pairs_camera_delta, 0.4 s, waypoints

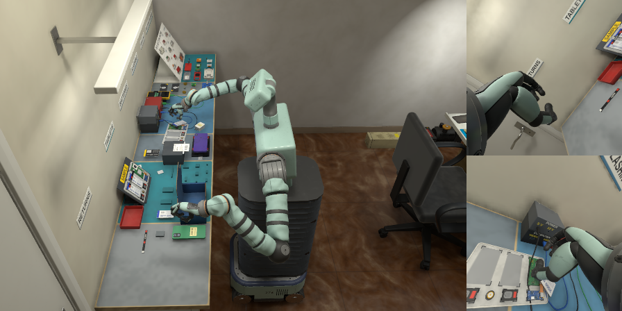R -339 -218 2272, -21 79 58, -86 -43 28, 13, tips 14 21 90, 14 57 92, 5 37 63. L -215 242 1507, -55 66 50, 83 51 24, 12, tips 15 -22 90, 14 -56 92, 6 -37 62. Base. Camera 1450, 0 -75 -66

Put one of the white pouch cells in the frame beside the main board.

R: position x=+19 y=-16 z=+103 rotation rx=-23.0 ry=+10.1 rz=+12.7 grip=+21 thumb thumb_x=-2 thumb_y=-14 thumb_z=+2 index index_x=-2 index_y=+14 index_z=+2 middle middle_x=+0 middle_y=+0 middle_z=+0 | L: position x=+0 y=-1 z=+0 grip=-1 thumb thumb_x=+0 thumb_y=+0 thumb_z=+0 index index_x=+0 index_y=+1 index_z=+0 middle middle_x=+0 middle_y=+0 middle_z=-1 | base forward=+0 left=+0 turn_left=+0.0
